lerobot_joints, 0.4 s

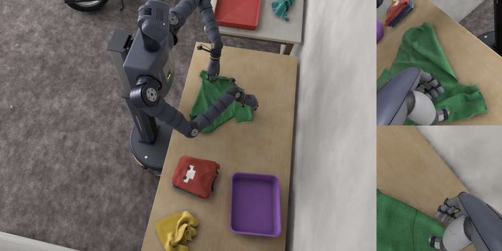R joints 39 2 -56 81 11 -68 36, 566 83 819, 4 1 -100, 92 38 4, 33, tips 15 23 124, 21 71 125, 4 71 125, -13 72 121, -27 73 109. L joints 70 77 -110 126 84 -39 -48, 301 249 816, -1 14 -99, -1 99 14, 28, tips 15 -25 124, 21 -68 125, 4 -68 125, -13 -68 122, -27 -71 109. Torso joints 718. Base. Camera 469 -887 2382, -13 43 -89, 97 24 -2
{"right_j1.pos": 38.7, "right_j2.pos": 2.3, "right_j3.pos": -56.4, "right_j4.pos": 80.6, "right_j5.pos": 10.7, "right_j6.pos": -68.0, "right_j7.pos": 35.7, "right_grip.pos": 34, "right_thumb_x.pos": 14.7, "right_thumb_y.pos": 22.6, "right_thumb_z.pos": 124.1, "right_index_x.pos": 21.1, "right_index_y.pos": 70.8, "right_index_z.pos": 125.1, "right_middle_x.pos": 4.1, "right_middle_y.pos": 70.5, "right_middle_z.pos": 125.1, "right_ring_x.pos": -12.7, "right_ring_y.pos": 71.7, "right_ring_z.pos": 121.4, "right_little_x.pos": -27.4, "right_little_y.pos": 73.3, "right_little_z.pos": 109.1, "left_j1.pos": 69.7, "left_j2.pos": 76.6, "left_j3.pos": -110.1, "left_j4.pos": 125.5, "left_j5.pos": 84.5, "left_j6.pos": -39.1, "left_j7.pos": -47.7, "left_grip.pos": 29, "left_thumb_x.pos": 15.3, "left_thumb_y.pos": -25.3, "left_thumb_z.pos": 124.4, "left_index_x.pos": 20.7, "left_index_y.pos": -68.1, "left_index_z.pos": 125.0, "left_middle_x.pos": 4.2, "left_middle_y.pos": -68.0, "left_middle_z.pos": 125.1, "left_ring_x.pos": -12.6, "left_ring_y.pos": -68.3, "left_ring_z.pos": 122.0, "left_little_x.pos": -27.4, "left_little_y.pos": -70.7, "left_little_z.pos": 108.9, "t1.pos": 718.2, "forward.pos": 0.0, "left.pos": 0.0, "turn_left.pos": 0.0}

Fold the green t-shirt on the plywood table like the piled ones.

{"right_j1.pos": 38.4, "right_j2.pos": 2.2, "right_j3.pos": -56.5, "right_j4.pos": 79.9, "right_j5.pos": 10.4, "right_j6.pos": -67.3, "right_j7.pos": 35.8, "right_grip.pos": 34, "right_thumb_x.pos": 14.5, "right_thumb_y.pos": 22.7, "right_thumb_z.pos": 123.8, "right_index_x.pos": 21.1, "right_index_y.pos": 71.0, "right_index_z.pos": 125.1, "right_middle_x.pos": 4.1, "right_middle_y.pos": 70.5, "right_middle_z.pos": 125.1, "right_ring_x.pos": -12.8, "right_ring_y.pos": 71.6, "right_ring_z.pos": 121.4, "right_little_x.pos": -27.0, "right_little_y.pos": 73.8, "right_little_z.pos": 109.1, "left_j1.pos": 69.2, "left_j2.pos": 76.4, "left_j3.pos": -110.2, "left_j4.pos": 125.0, "left_j5.pos": 84.4, "left_j6.pos": -38.6, "left_j7.pos": -48.1, "left_grip.pos": 28, "left_thumb_x.pos": 15.4, "left_thumb_y.pos": -26.0, "left_thumb_z.pos": 123.6, "left_index_x.pos": 20.7, "left_index_y.pos": -68.2, "left_index_z.pos": 125.0, "left_middle_x.pos": 4.2, "left_middle_y.pos": -68.1, "left_middle_z.pos": 125.0, "left_ring_x.pos": -12.6, "left_ring_y.pos": -68.2, "left_ring_z.pos": 122.0, "left_little_x.pos": -27.4, "left_little_y.pos": -70.6, "left_little_z.pos": 108.9, "t1.pos": 718.0, "forward.pos": 0.0, "left.pos": 0.0, "turn_left.pos": 0.0}
